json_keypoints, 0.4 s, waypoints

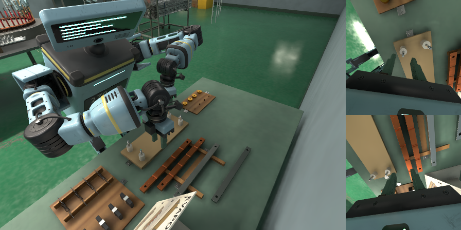R 550 -92 160, -1 -1 -100, 100 -9 -1, 38. L 383 163 102, 0 0 -100, 86 -51 0, 40. Base. Camera 879 -412 674, -48 59 -65, 78 62 -2
{"right": {"points": [550.8, -90.9, 279.6, 520.7, -89.5, 159.9, 578.5, -94.9, 159.4]}, "left": {"points": [383.1, 162.7, 222.1, 409.0, 147.5, 102.1, 357.0, 178.0, 102.1]}, "base": [0.0, 0.0, 0.000]}

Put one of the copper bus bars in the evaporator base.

{"right": {"points": [569.9, -67.3, 254.0, 540.7, -68.3, 134.0, 598.8, -68.1, 133.9]}, "left": {"points": [382.8, 162.2, 221.7, 408.7, 147.3, 101.7, 356.7, 177.8, 101.8]}, "base": [-0.2, 0.3, 0.000]}
